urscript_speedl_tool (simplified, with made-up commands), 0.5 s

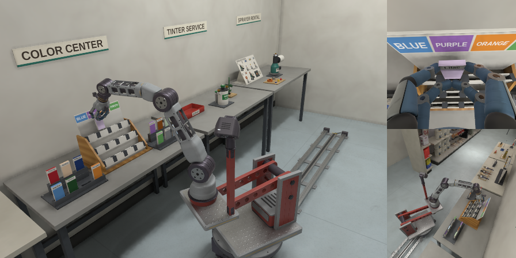R -624 620 1631, -42 84 34, 62 0 78, 44, tips 18 -28 147, 18 32 147, -18 7 141, -18 -6 141. Base. Camera 903, -2 41 91, 100 6 0

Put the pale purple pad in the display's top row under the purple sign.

speedl(in_tool([-0.035, -0.001, 0.029, 0.00, -0.02, 0.02]), a=5)
rq_move(197)
set_thumb([0.000, 0.000, 0.000])
set_index([0.000, 0.000, 0.000])
set_middle([0.000, 0.000, 0.000])
set_ring([0.000, 0.000, 0.000])
set_base([0.000, 0.000, 0.000])
